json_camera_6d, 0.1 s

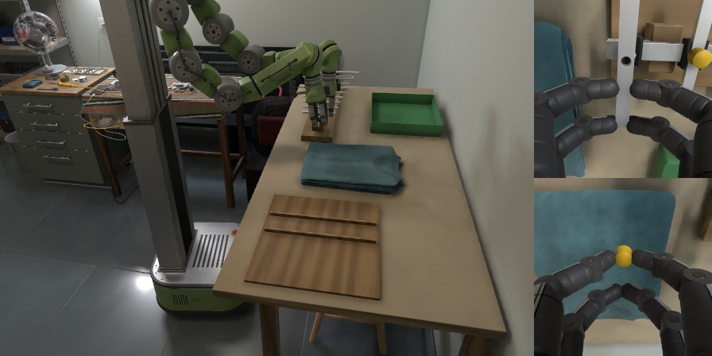R 197 -206 1524, 22 84 50, 21 -54 82, 12, tips 18 -13 146, 18 15 146, -18 4 146, -18 -7 146. L 244 -257 1680, 5 84 54, 20 -54 82, 7, tips 18 12 130, 18 -11 130, -18 -12 129, -18 11 130. Base. Camera 827, -4 -84 -54
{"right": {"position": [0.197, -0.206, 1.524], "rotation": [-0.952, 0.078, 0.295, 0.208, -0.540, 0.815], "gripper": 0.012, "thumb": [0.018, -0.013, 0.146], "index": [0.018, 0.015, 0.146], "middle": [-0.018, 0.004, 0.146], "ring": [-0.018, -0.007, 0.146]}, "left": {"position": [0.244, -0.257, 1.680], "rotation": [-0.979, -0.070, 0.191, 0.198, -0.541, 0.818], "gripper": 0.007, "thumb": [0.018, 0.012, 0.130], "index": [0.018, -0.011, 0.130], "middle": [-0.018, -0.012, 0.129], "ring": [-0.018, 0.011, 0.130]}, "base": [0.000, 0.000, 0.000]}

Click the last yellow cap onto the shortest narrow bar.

{"right": {"position": [0.198, -0.206, 1.524], "rotation": [-0.953, 0.078, 0.294, 0.207, -0.541, 0.815], "gripper": 0.000, "thumb": [0.018, -0.008, 0.144], "index": [0.018, 0.008, 0.144], "middle": [-0.018, -0.003, 0.143], "ring": [-0.018, 0.000, 0.143]}, "left": {"position": [0.243, -0.257, 1.680], "rotation": [-0.979, -0.070, 0.190, 0.198, -0.541, 0.817], "gripper": 0.000, "thumb": [0.018, 0.006, 0.127], "index": [0.018, -0.002, 0.126], "middle": [-0.018, -0.003, 0.125], "ring": [-0.018, 0.001, 0.125]}, "base": [0.000, 0.000, 0.000]}
